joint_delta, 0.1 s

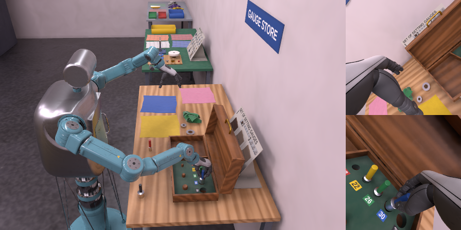R joints 68 25 -70 64 45 -54 34, 648 -170 84, 0 0 -100, 99 15 0, 6, tips 15 36 124, 24 57 125, 6 57 125. L joints 90 54 -55 108 68 -97 45, 507 276 383, 0 0 -100, -100 0 0, 96, tips 15 12 123, 21 -106 124, 4 -106 125. Torso joints 379. Base. Camera 416 -1245 1143, 6 84 -53, 100 -7 0

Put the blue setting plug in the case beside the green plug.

R498499500498499503500494t501511496i498493497m500495497 L500500500501500500500500 B500500500
